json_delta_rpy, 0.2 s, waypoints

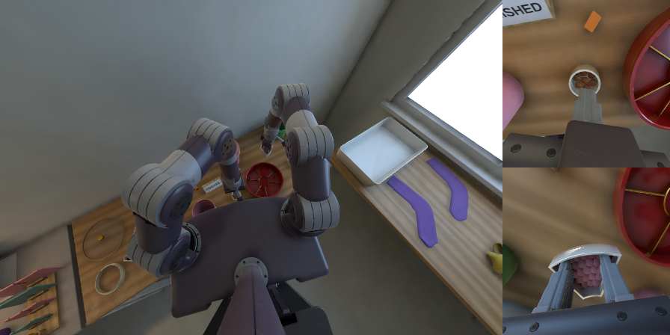R 490 -227 97, 1 0 -100, -78 62 -1, 37. L 283 1 83, 0 0 -100, 0 -100 0, 0. Base. Camera 4 -16 911, 43 -10 -90, -23 -97 0

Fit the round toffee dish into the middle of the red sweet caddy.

{"right": {"position": {"x": -58.3, "y": -5.4, "z": -0.3}, "rotation": {"roll": -0.3, "pitch": 0.4, "yaw": 15.8}, "grip": 0.44}, "left": {"position": {"x": -0.1, "y": 0.3, "z": 0.0}, "rotation": {"roll": -0.1, "pitch": 0.0, "yaw": 0.0}}}
